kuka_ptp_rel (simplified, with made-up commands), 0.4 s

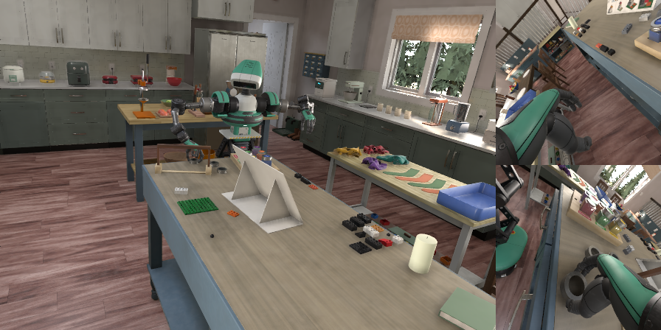R joints 82 90 -91 81 130 -72 -86, 392 -497 20, 0 0 -100, 41 91 0, 51, tips 15 14 124, 24 80 125, 6 79 125, -10 40 62, -21 39 56. L joints 70 77 -47 126 72 -84 45, 439 276 193, -1 0 -100, -100 0 1, 61, tips 15 -9 124, 24 -84 125, 6 -85 125, -10 -40 66, -22 -39 59. Torso joints 327. Base. Camera 2387 -1125 770, -84 42 -34, 42 90 8

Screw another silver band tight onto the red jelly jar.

R: PTP_REL {A1 1.79, A2 -0.25, A3 2.71, A4 1.48, A5 -1.71, A6 -4.50, A7 1.46}
R: GRIP(36.2)
R: SET_thumb({thumb_x -0.4, thumb_y -3.2, thumb_z 1.5})
R: SET_index({index_x 0.6, index_y 0.2, index_z 0.2})
R: SET_middle({middle_x 0.1, middle_y 1.0, middle_z 0.5})
R: SET_ring({ring_x 0.1, ring_y -0.1, ring_z -2.2})
R: SET_little({little_x -0.7, little_y 0.7, little_z -2.9})
L: PTP_REL {A1 -0.03, A2 0.06, A3 0.00, A4 -0.02, A5 0.03, A6 0.07, A7 -0.04}
L: GRIP(60.8)
